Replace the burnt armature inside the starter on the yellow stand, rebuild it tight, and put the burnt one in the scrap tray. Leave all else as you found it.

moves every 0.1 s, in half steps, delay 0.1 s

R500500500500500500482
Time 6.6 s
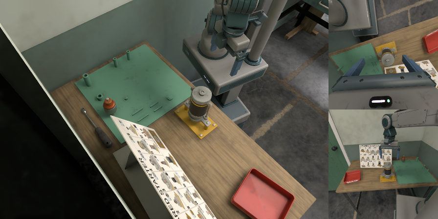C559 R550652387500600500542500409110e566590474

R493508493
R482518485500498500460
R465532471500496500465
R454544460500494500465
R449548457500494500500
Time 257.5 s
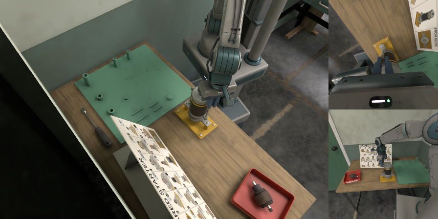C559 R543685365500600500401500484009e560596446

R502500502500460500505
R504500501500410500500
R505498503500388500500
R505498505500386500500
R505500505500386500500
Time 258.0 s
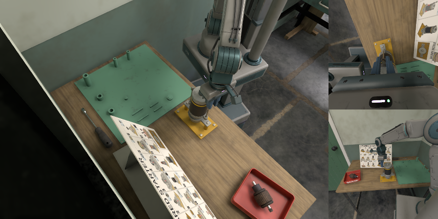C559 R544685365500600500419500442014e559596447

R503500504500402500486
R500500500500482500500
R497500496500568500500
R497500494500608500500
R495500495500614500500
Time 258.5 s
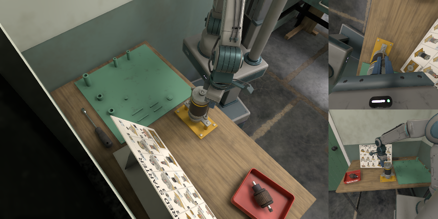C559 R544685365500600500445500416009e558596447

R495500497500612500500
R496500499500602500500
R496500501500564500500
R500500500500518500510
R502500502500460500505
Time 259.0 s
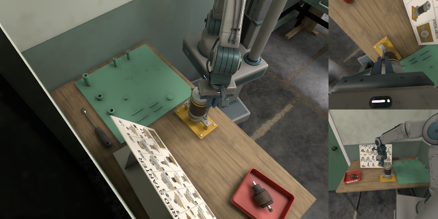C559 R543685364500600500400500492009e560596446

R504500501500410500500
R505500503500388500500
R505500505500386500500
R505498505500386500500
R503498506500402500486
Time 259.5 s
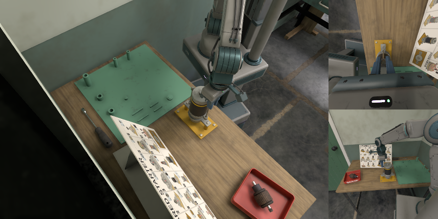C559 R544685365500600500433500426014e558596447

R500500502500482500500
R497500496500568500500e512502496
R497500494500608500500
R495500495500616500500
R493500497500614500500
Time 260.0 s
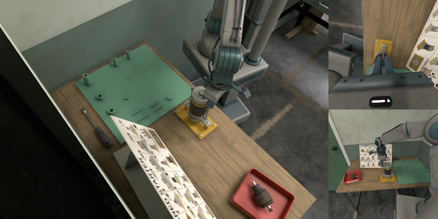C559 R544685365500600500428500430009e559596447

R494500499498604500500
R496500501498566500500
R500500500500524500500
hold
hold
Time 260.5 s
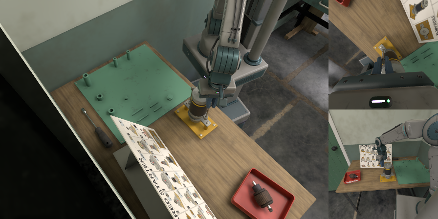C559 R543685364500600500400500496009e561596446

R502500502500460500510
R506500501500420500505
R505500503500406500500
R505500503500404500500
R503498504500404500500
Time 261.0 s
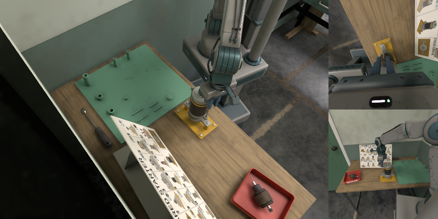C559 R544685365500600500413500450014e560596446

R503498504500412500500
R503500504500446500500
R500500502500482500486
hold
R500500500500500500500
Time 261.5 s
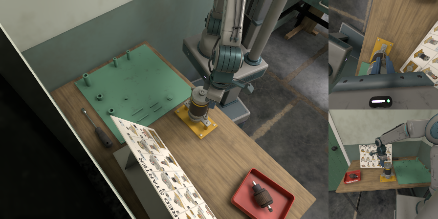C559 R545685366500600500457500410009e559596447

hold
R500500500500506500500
R500500498500540500500
R497500496500574500500
R497500496500588500500
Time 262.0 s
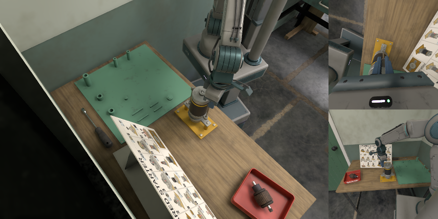C559 R544685365500600500440500420009e559596447

R495500497500586500500
R498500498500554500500
hold
hold
hold
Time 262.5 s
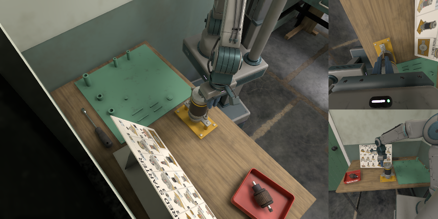C559 R544685365500600500409500458009e560596446

R498500500500544500500
R496500499500578500500
R498500500500558500500
hold
R500500502500504500500
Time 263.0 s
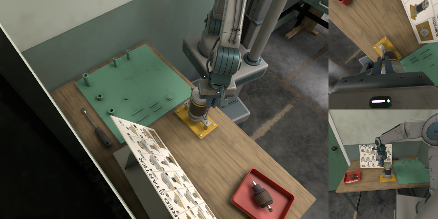C559 R543685364500600500400500495009e560596446

hold
R500500502500500500510
R500500502500500500506
hold
hold
R500496500500498500500
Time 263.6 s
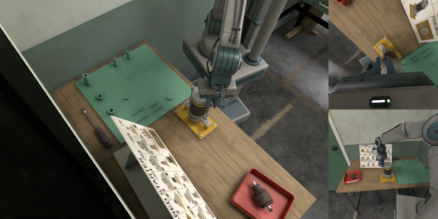C559 R543685364500600500400500495015e560596446

R500476500500486500500
R498458502500472500500
R492456511500458500500
R483466523500448500500
R475480534500442500500
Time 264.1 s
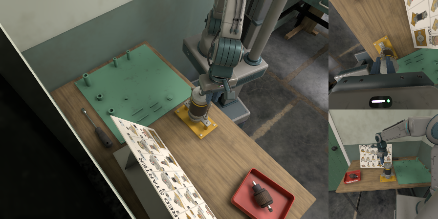C559 R542677366500600500404500471015e560595449

R466494543500438500500
R463500548500438500500
R463500548500438500500
R463500550502442500500
R463502550502450500500
